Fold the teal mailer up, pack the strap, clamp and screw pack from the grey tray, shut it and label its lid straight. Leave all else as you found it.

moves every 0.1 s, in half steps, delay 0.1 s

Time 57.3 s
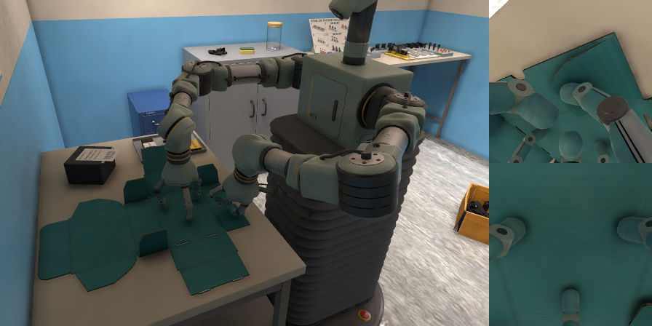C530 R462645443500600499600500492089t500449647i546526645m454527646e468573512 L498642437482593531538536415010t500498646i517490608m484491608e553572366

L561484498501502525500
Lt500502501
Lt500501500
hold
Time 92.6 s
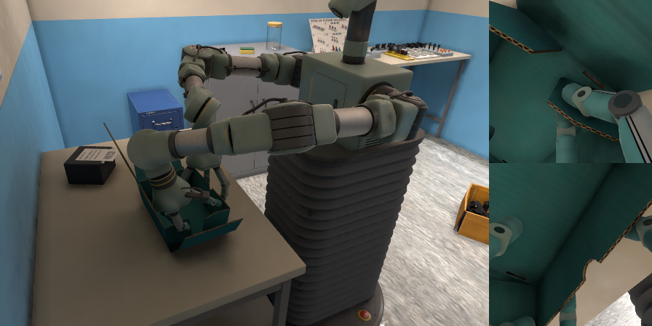C530 R479633445500600500587500550090t500446647i547524647m453523646e468562513 L470636412524596514514511402057t500501644i585453640m492490641e524562395

Rm500499500
Ri501501500m499500500
Rm500501500
Rm500501500
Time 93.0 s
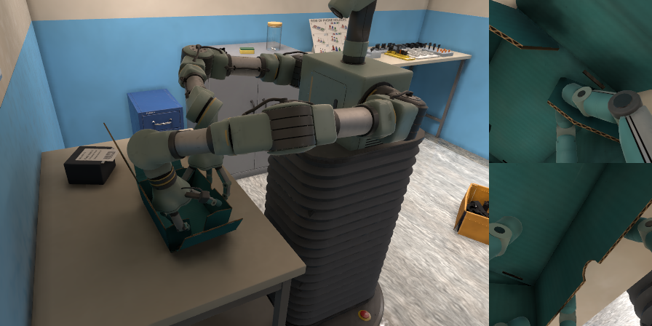C530 R479633445500600500587500549092t500446647i547527647m452524646e468562514 L470636412524596514514511402057t500501644i585453640m492490641e524561395

Rm501501500
Rm501501500
R501496502
hold
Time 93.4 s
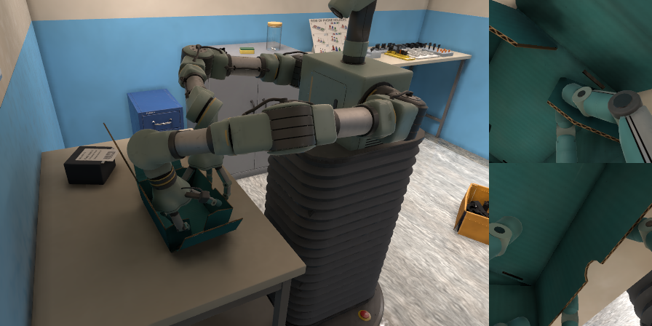C530 R479633445500600500587500549092t500446647i547527647m453527646e468562514 L470636412524596514514511402057t500501644i585453640m492490641e524561395

hold
R499496502m500500501 Li505496495
Li505495495
Li505495494
Li506496494
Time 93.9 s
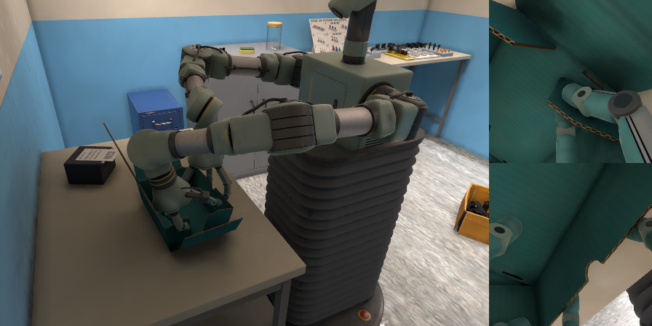C530 R479633445500600500587500549093t500446647i547527647m453528647e468562514 L470636412524596514514511402058t500501644i586452639m493490641e524561395

Li506496494
hold
Li506496494
Rm501498499
hold
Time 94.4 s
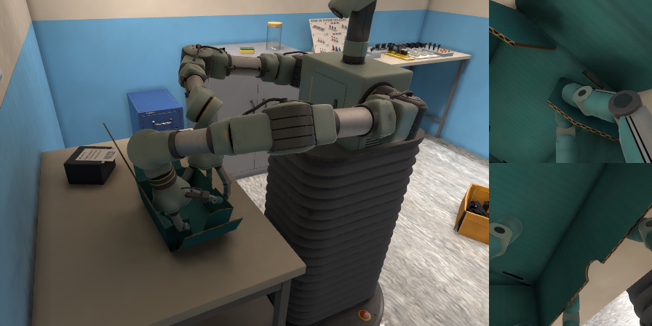C530 R479633445500600500587500549093t500446647i547527647m452528647e468562514 L470636412524596514514511402062t500501644i591448634m493490641e524561395

hold
hold
R493496496m500498500
R484492490
R477492484
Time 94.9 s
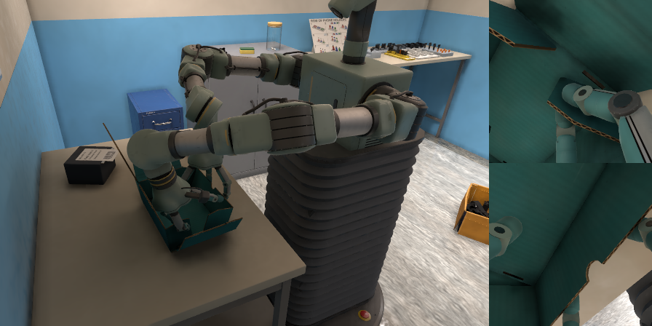C530 R479633445500600500587500549092t500446647i547527647m453528646e468562514 L470636412524596514514511402064t500501644i593446632m493490641e524561395

R476492483
R479496484m499497500
R485498488
R490498491
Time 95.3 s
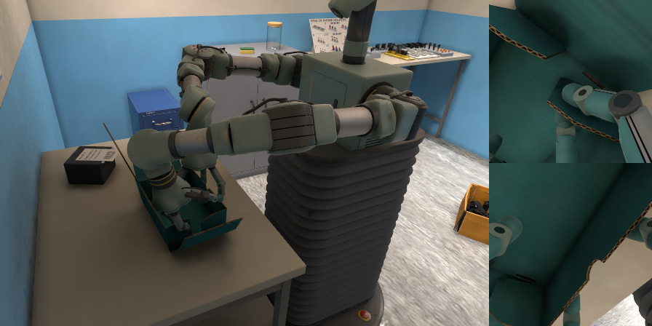C530 R476632443500600500587500549093t500446647i548528647m453528646e469561512 L470636412524596514514511402064t500501644i593446632m493490641e524562395

Rm499496500
Ri499499500m498495500
hold
hold
L511508507499500504500
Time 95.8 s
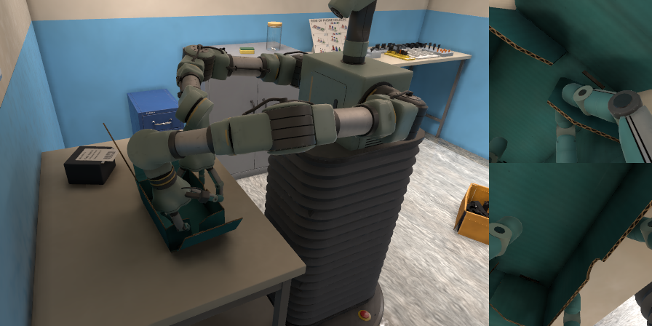C530 R474632442500600500587499550093t500446647i548528647m454529646e469561511 L470636412524596514514511402064t500501644i593446632m493490641e524562395

Ri498498500m497494501 L514508508493500511500
L515508506488500520500
L513508506486500523500
Rm497493500 L509508506487500524500
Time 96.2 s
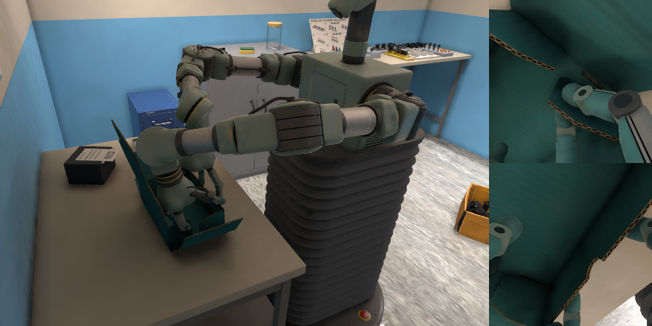C530 R474632442501600500587499550093t500446647i548528647m454529647e469561511 L470637412516598509514507401064t500501644i593446632m493490641e527560392

Ri498498500 L507508506488500522500i506497494
L505506505491502516500i505498494
hold
Ri499498500m496493499 L503504503
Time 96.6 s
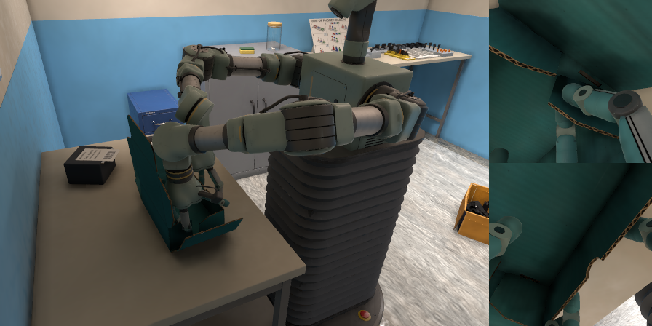C530 R474632442500600500587499550092t500446647i547528647m454528647e469561511 L471637412505600503513502401069t500501644i599443626m492490642e531557387

Li502499498
Li502498498
hold
Li499501501
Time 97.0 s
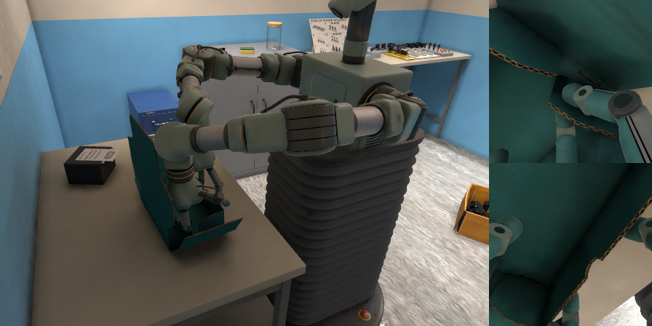C530 R474632442500600500587499550092t500446647i547527647m453527647e469561511 L471637412504600502513502401069t500501644i600442624m492490642e531557387

R500494500t500501500m500494500 Li495503505
R501466504t500510500i499500500m509493500 Li496502504
R501426513498500499500t500511500m510494500
R491388535494484500500t500511500i500501500m510494500 Li497502503
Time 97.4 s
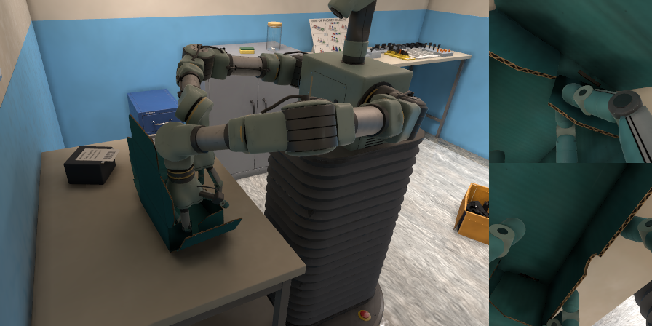C530 R474631442500600500587499550089t500449647i547527647m455526647e469561511 L471637412504600502513502401067t500501644i597444627m492490642e531557386

R475370562486462498500t500512500m510494500 Li496503504
R455382591478434496500t500502499i496498500m503499499 L503500503501500498500i495505506
R436404613472416495500t500510497i483490498m513492496 L501498502
R423436626468404496500t500504500i496497500m504497500
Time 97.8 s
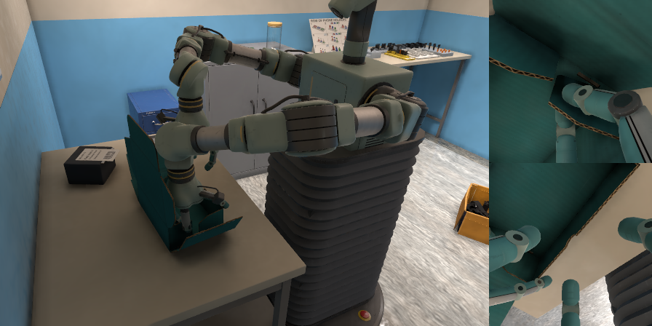C530 R471613449501600494577503563071t500462647i546527647m466520647e468550523 L471637412504600502513502401067t500501644i596444628m492490642e531557386

R413460630466402495500i493495500 L502498501502502499500
R409486631458404501500i497498501m499501502
R407504630446412508500 L502500501
R408526626436420514500i496498500 L502500501500500500500
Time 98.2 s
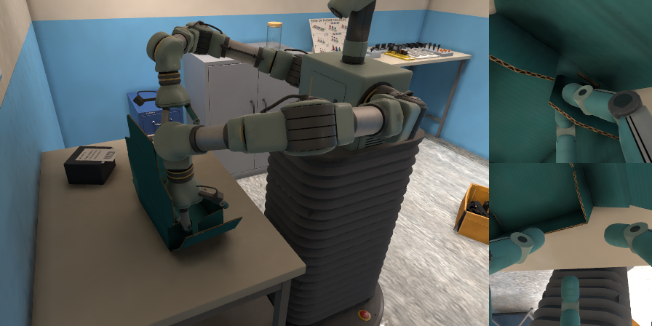C530 R455605472513596476529520594056t500466647i535520647m470517647e465551551 L471637412505600503512502401066t500501644i595446629m492490642e531557386

R410540619432428515500i496498500
R417560602434432515500i496498500
R427578580436436514500
R439596556440438515500
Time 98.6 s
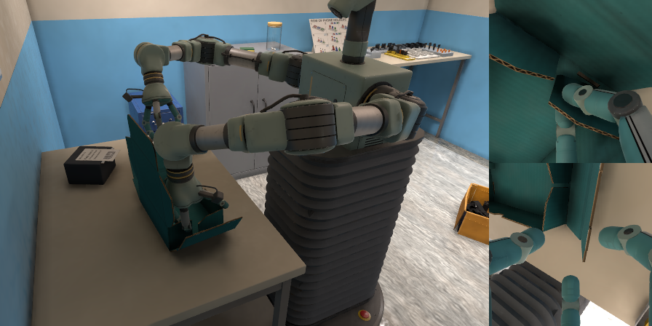C530 R441611490522583448489555583052t500466647i531518647m471517647e469566576 L471637412505600503513502401066t500501644i596446629m492490642e531557387

R455610527451452512500
R472612505466468510500
R490584491
R498548491
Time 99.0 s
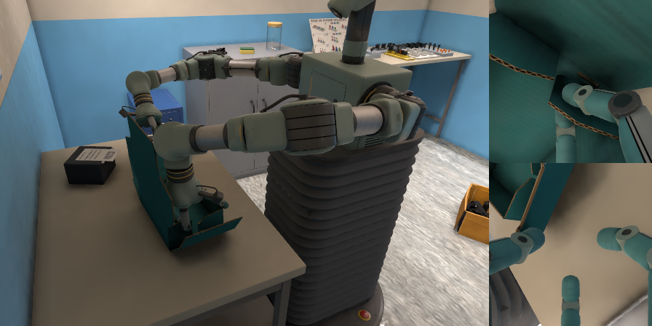C530 R434629494533569435467573560052t500466647i530517647m471517647e469581578 L471637412505600503513502401066t500501644i596446629m492490642e531557387

R502514494498498501500
R502500499
hold
hold
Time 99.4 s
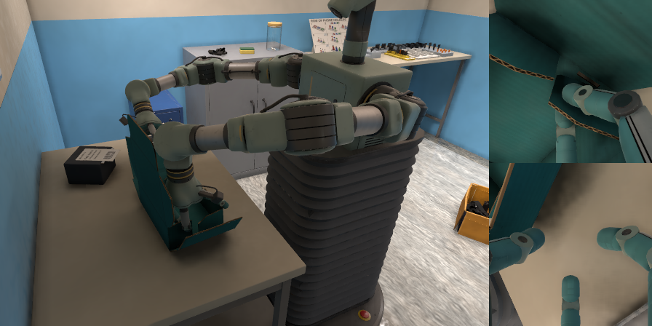C530 R433633494533568434465573558052t500466647i530517647m471517647e469585577 L471637412505600503513502401066t500501644i596446629m492490642e531557387

R521486462493498496500 L502500499503500497500
R538476427486498492500 L502498499504500493500
R554472399480498488500
R559474396481498487500
R562480401 L504500501502500499500
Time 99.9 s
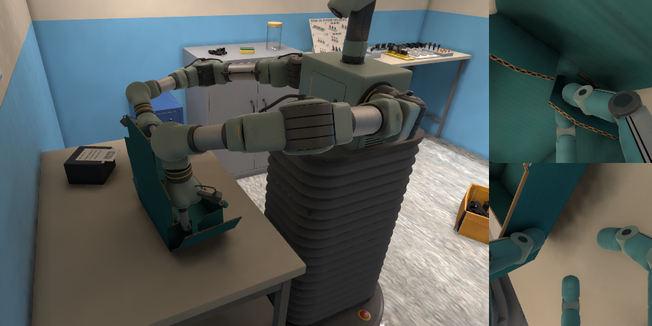C530 R438630485536563431467578553052t500466647i530517647m471517647e468586574 L471637412507600504513503401066t500501644i595446630m492490642e531557387

R560484406496500499500
R552488421519500513500
R542490437541500525500t500499500
R531492453560500537500
